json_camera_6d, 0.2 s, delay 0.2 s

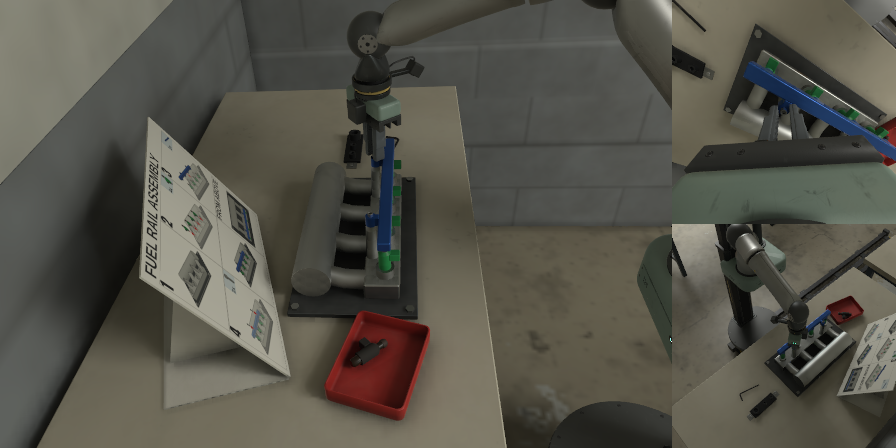R 74 -139 1082, 8 77 63, 50 52 -69, 16. Camera 729, -8 -77 -63
{"arm": {"position": [0.074, -0.139, 1.082], "rotation": [0.863, -0.370, 0.343, 0.499, 0.518, -0.695], "gripper": 0.016}}

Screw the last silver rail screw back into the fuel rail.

{"arm": {"position": [0.074, -0.138, 1.082], "rotation": [0.093, -0.637, 0.765, 0.993, -0.001, -0.122], "gripper": 0.016}}
